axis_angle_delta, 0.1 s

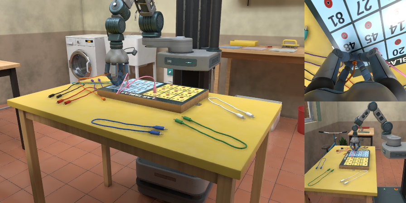R 459 -159 53, 1 0 -100, 96 28 1, 4, tips 0 -9 152, 8 0 152, 0 14 155, -16 0 156. Base. Camera 1471 548 349, -85 -44 -31, -46 89 -1

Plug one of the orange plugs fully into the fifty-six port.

position: 0.0 0.0 0.0; rotation: 0.63 0.76 -0.16 0.1; gripper: 0.3; thumb: 0.0 -1.1 0.3; index: 1.0 0.0 0.3; middle: 0.0 0.4 0.0; ring: -0.1 0.0 -0.1
base: 0.0 0.0 0.0
